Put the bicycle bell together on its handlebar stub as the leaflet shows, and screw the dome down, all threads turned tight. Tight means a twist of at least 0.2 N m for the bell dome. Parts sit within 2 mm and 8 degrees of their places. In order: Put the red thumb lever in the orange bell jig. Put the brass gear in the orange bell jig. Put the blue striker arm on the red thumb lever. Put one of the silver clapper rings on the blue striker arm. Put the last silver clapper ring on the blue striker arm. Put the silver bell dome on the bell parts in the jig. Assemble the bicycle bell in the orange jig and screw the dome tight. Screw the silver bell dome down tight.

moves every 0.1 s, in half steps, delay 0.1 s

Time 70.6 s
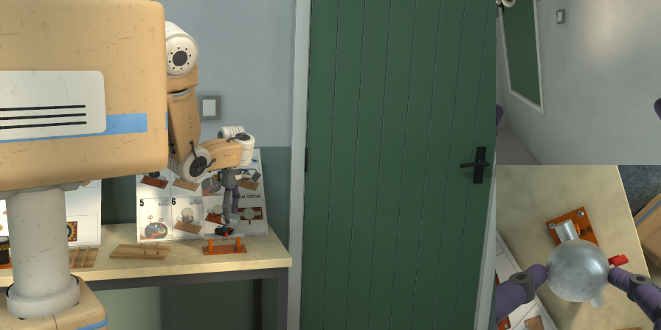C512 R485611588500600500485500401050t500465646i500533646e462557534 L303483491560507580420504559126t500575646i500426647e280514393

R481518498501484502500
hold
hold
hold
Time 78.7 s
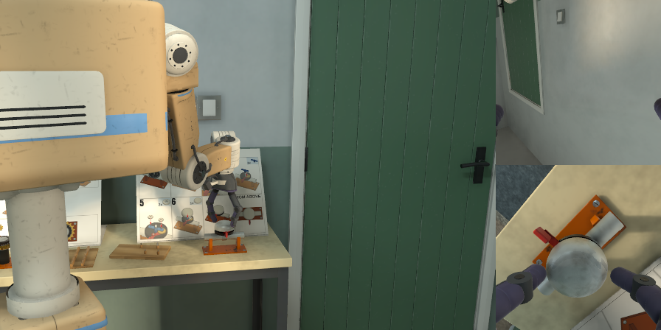C512 R482614588500600500410501544055t500464646i500536647e462560528 L303483491560507580420504559126t500575646i500426647e280514393

R504498498501384502500
R503498496500384500500
R501498497500386500500
R501498497500386500500e503494510
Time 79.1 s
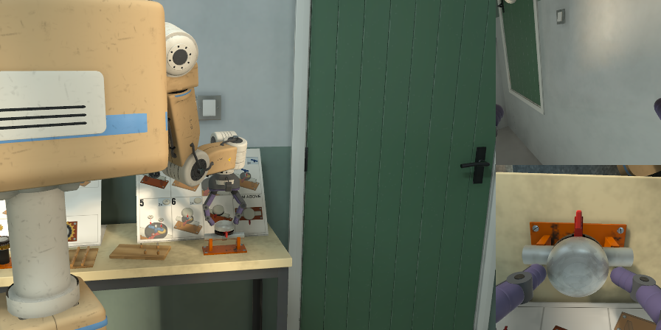C512 R482614588500600500407500463055t500464646i500536647e462558532 L303483491560507580420504559126t500575646i500426647e280514393

R502498499500386500500e504498503
R502500499500386500500e504500500
R502500499500388500500t500505501i500495500e504500500
R502500499500414500500
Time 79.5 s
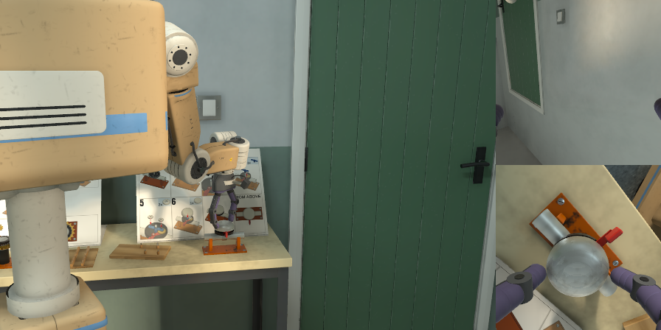C512 R482614588500600500463500407055t500464646i500536647e463558532 L303483491560507580420504559126t500575646i500426647e280514393

R502500499500446500500t500505500i500495500
R501500497500474500500t500502499i500497499
Rt500506498i500490498
hold
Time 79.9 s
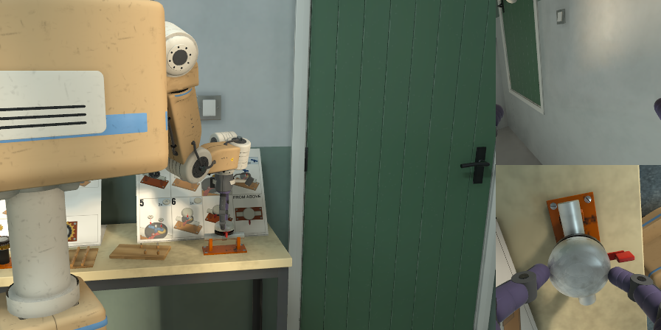C512 R482615588500600500497500400050t500467646i500533647e463557533 L303483491560507580420504559126t500575646i500426647e280514393

hold
R501500497500522500500t500506499
R502500499500548500500i500492499
R502500499500580500500
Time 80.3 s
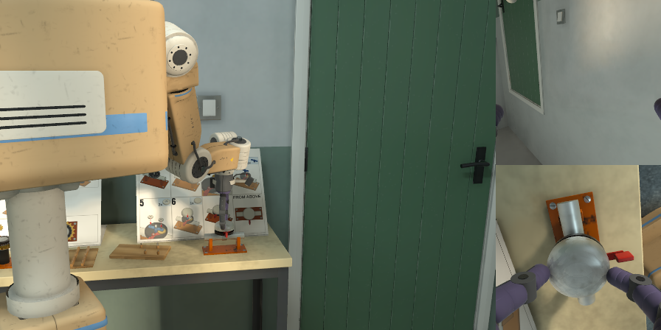C512 R482615588500600500488500401048t500467646i500532646e463558532 L303483491560507580420504559126t500575646i500426647e280514393

R501500497500602500500
R501500497500612500500
R501500497500614500500
R501500497500616500500
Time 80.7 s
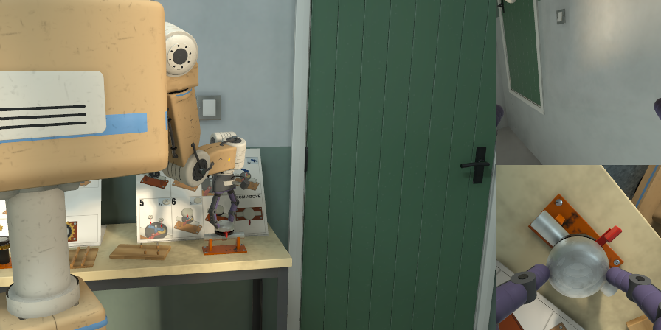C512 R482615588500600500427500432048t500467646i500532646e463560528 L303483491560507580420504559126t500575646i500426647e280514393

R501500497500616500500
R502500499500616500500
R502500499500616500500
R501500497500612500500
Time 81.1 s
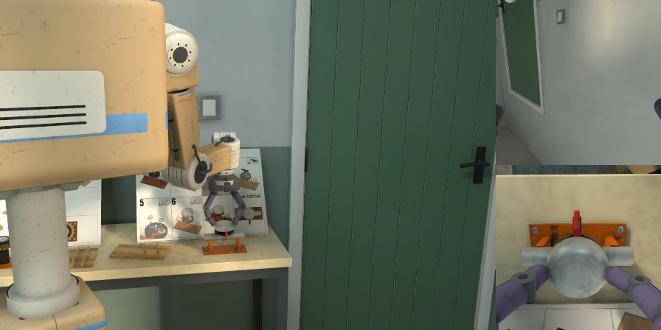C512 R482615588500600500400500506048t500467646i500532646e463561525 L303483491560507580420504559126t500575646i500426647e280514393

R501500497500616500500
R501500497500614500500
R502500499500616500500
R502500499500614500500
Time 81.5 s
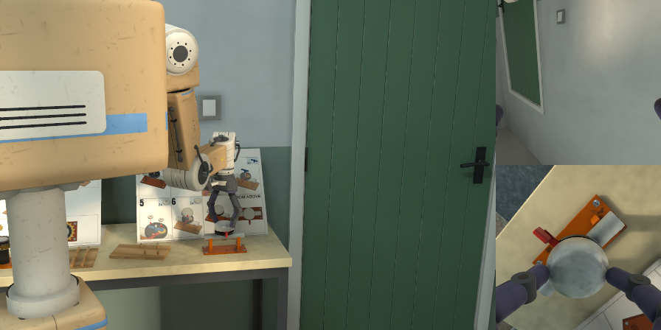C512 R482614588500600499435501576047t500467646i500531646e465561523 L303483491560507580420504559126t500575646i500426647e280514393

R502500499500616500500
R502500499500614500500
R501500497502616499500
R501500497502616499500
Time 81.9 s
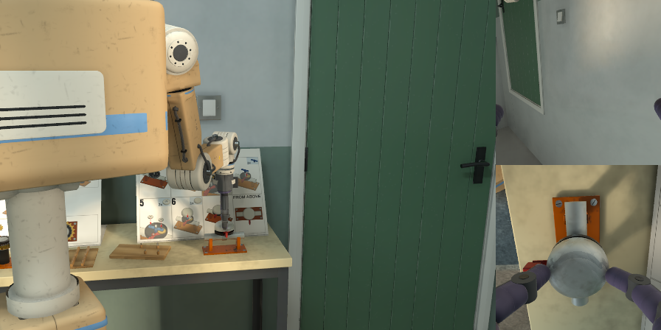C512 R483614588500600499510501599047t500468646i500531646e466561523 L303483491560507580420504559126t500575646i500426647e280514393

R502500499500614500500
R502500499500614500500
R502500499500614500500
R501502497500612500500
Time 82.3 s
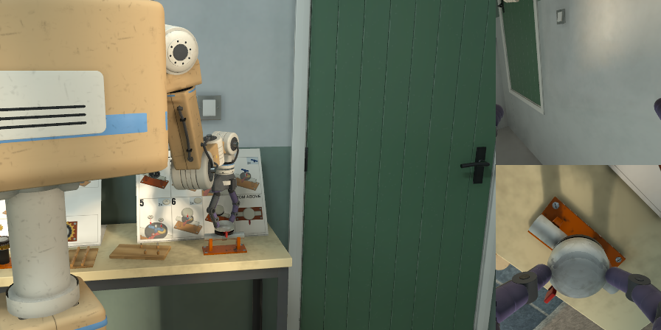C512 R483614588500600500579500561046t500469646i500531646e469561523 L303483491560507580420504559126t500575646i500426647e280514393

R501502497500614500500
R501500497500616500500
R501500497500612500500
R501502497500614500500
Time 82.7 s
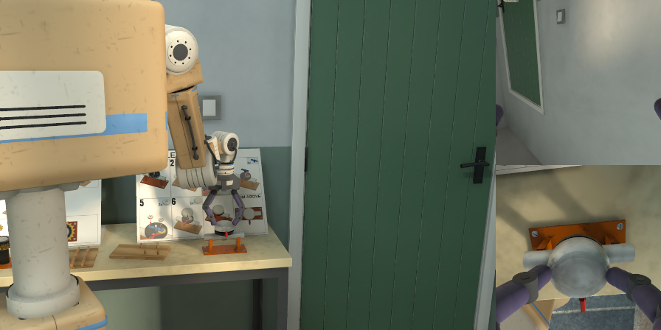C512 R483614588500600500599500486046t500469645i500532646e470560525 L303483491560507580420504559126t500575646i500426647e280514393

R501502497500616500500
R501500497498614501500
R501500497499616503500
R501500497500614500500e502494513
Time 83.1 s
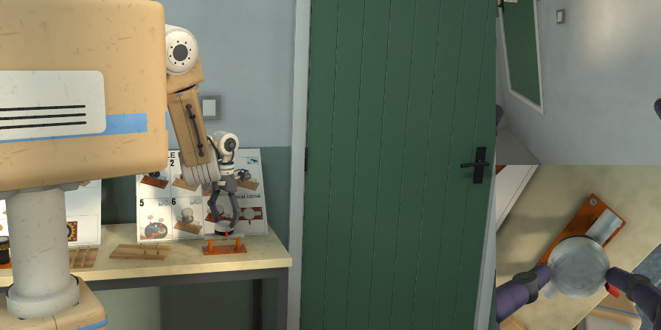C512 R483614588500600500558500419046t500469645i500531646e472558529 L303483491560507580420504559126t500575646i500426647e280514393

R499500498500616500500e498500505
R499500498498614501500e497500504
R499500498498612501500e497500504
R499502498500592500500
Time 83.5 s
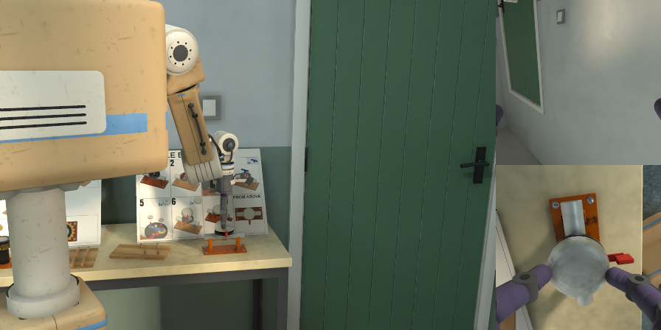C512 R483614588500600500481500402045t500469646i500531646e472558530 L303483491560507580420504559126t500575646i500426647e280514393

R501502497500566500500
R502500499500538500500
R502500499500516500500
hold
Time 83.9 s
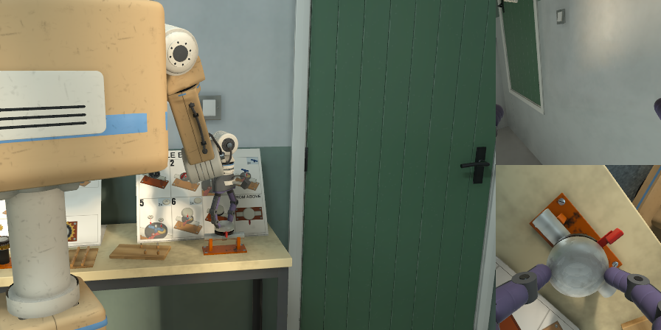C512 R482614588500600500444500417045t500468646i500530646e473557531 L303483491560507580420504559126t500575646i500426647e280514393

hold
R501498497t500502500i500497500
R501496497t500501500i500500501
R502496499500490500500t500498500i500502500
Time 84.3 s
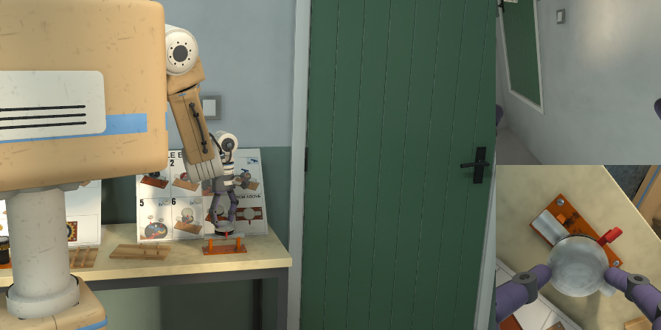C512 R482614588501600500444500417046t500468646i500530646e473557530 L303483491560507580420504559126t500575646i500426647e280514393

R502498499500472500500t500497500i500504500
R502498499500436500500
R502498499501406502500
R502498499500390500500
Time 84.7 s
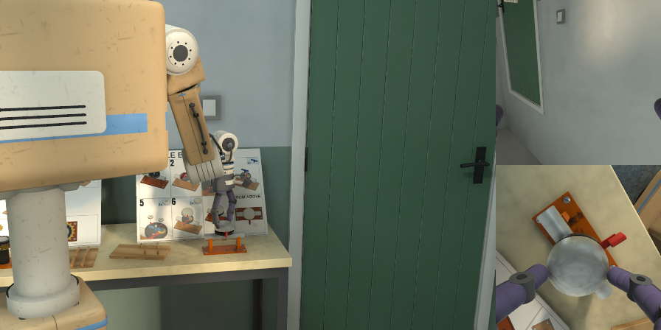C512 R482614588500600500472500404052t500465646i500534647e472558529 L303483491560507580420504559126t500575646i500426647e280514393

R501498497500384500500i500501500
R504496498500386500500t500499500i500501500
R502498499503386501500
R502498499503384501500
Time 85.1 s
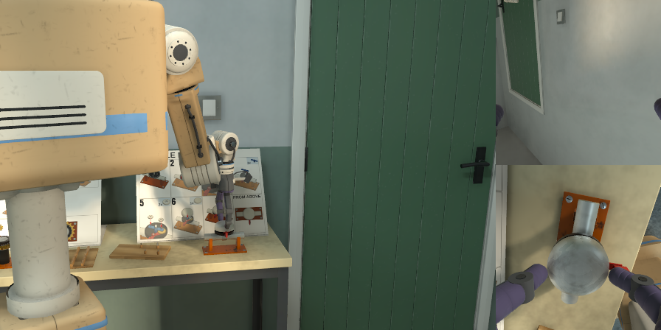C512 R483614588500600499552499414053t500465646i500534647e471560525 L303483491560507580420504559126t500575646i500426647e280514393

R501498497500386500500
R502498499500386500500
R502498499501386502500
R502498499503386501500
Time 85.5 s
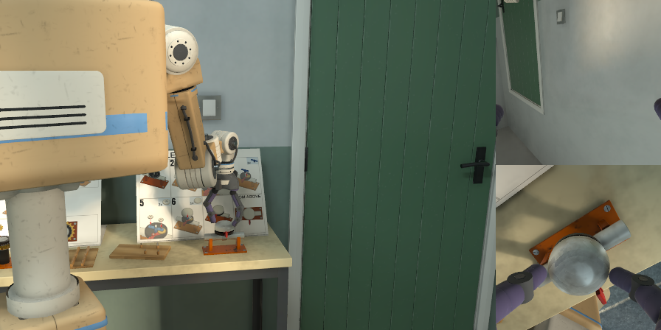C512 R482614588500600499598500480054t500464646i500535647e468561523 L303483491560507580420504559126t500575646i500426647e280514393

R502498499502386499500
R502498499500384500500
R502498499500384500500
R502498499501384502500
